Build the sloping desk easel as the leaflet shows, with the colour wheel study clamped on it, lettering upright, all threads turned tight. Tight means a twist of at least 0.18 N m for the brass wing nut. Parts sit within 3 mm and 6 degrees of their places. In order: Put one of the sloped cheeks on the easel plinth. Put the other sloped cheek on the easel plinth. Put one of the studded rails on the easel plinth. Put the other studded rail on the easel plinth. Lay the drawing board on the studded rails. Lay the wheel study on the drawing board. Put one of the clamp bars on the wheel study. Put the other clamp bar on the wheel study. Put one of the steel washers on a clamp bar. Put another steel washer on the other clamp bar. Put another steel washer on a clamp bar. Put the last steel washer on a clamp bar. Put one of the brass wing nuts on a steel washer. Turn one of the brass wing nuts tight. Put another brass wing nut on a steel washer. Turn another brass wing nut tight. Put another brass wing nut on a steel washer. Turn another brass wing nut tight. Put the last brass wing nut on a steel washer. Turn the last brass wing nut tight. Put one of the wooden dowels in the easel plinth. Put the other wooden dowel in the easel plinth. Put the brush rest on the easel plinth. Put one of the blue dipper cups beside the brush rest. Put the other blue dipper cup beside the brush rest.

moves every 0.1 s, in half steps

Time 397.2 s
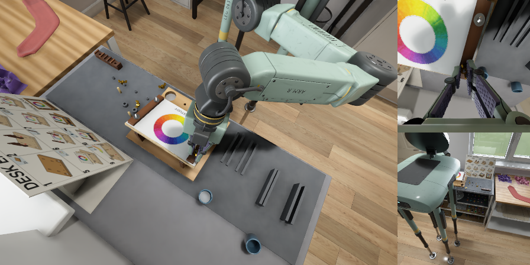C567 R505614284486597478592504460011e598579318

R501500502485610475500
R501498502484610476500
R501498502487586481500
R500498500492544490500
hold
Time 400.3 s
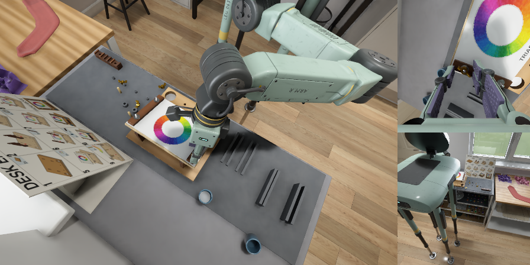C567 R505614284486597478508523597037e598578319

R500500500505458509500
hold
hold
R500500500500500500500
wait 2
R500500500500500500463
hold
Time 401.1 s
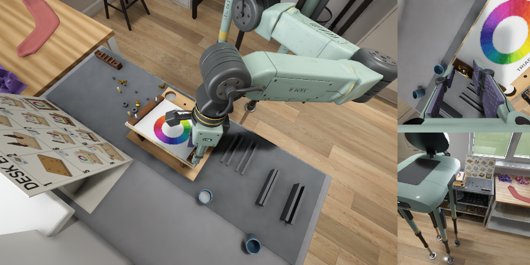C567 R505614284486597478497522598035e598577319

hold
hold
hold
hold
hold
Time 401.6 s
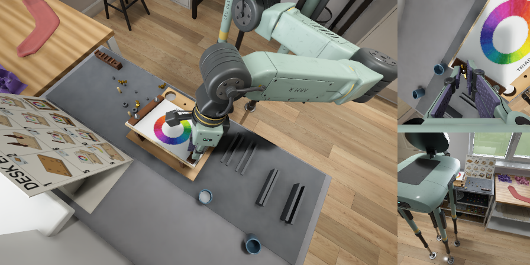C567 R505614284486597478497522598012e599577319

hold
hold
hold
R500498500496526495500
R500498500491570484500
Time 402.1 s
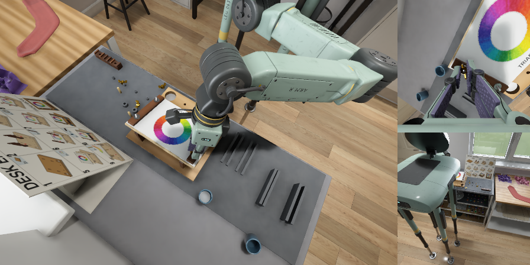C567 R505614284486596478511524597011e599577319

R500498500486600477500
R498498501485612473500
R498500501483616474500e497510497
R501500502483616474500
R501500502483616474500
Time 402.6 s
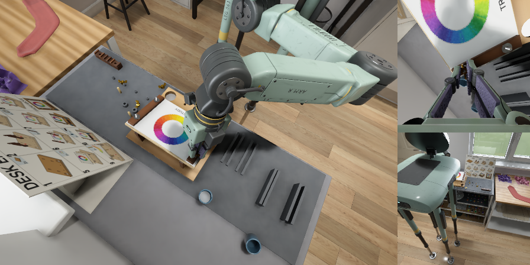C567 R505614284486596478591522536011e598579319

R501498502485612473500
R498498501485612473500
R498500501483616474500
R501500502487592479500
R501500502492550488500
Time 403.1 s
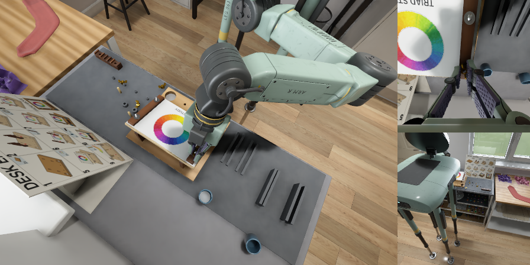C567 R505614284486597478586501450011e598580318

hold
R501500502499504498500
hold
R500500500499502498515
hold
hold
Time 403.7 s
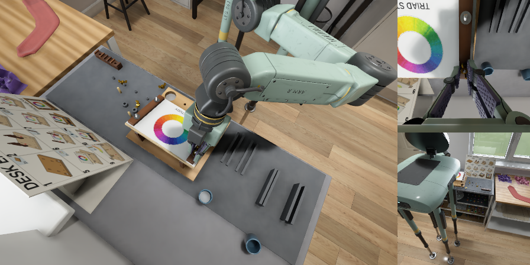C567 R505614284486597478585500447016e598580318

hold
R500500500
hold
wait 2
R504482505500500500516
R504464513e498488501
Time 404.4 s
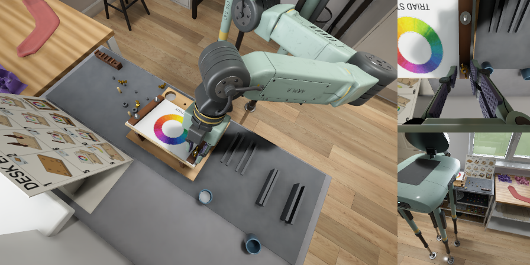C567 R505613284486597478585500447026e598579318

R496462533503494501500
R482476554507486502500
R466500581509476501500
R453520604513468500500
R446532617515462499500
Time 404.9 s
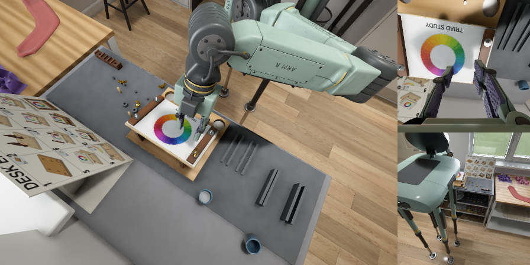C567 R499609301489598481592503461042e593574316

R447532614515458501500
R446532617517454501500
R448530616516452499500
R446532617516452497500
R446532615516454497500
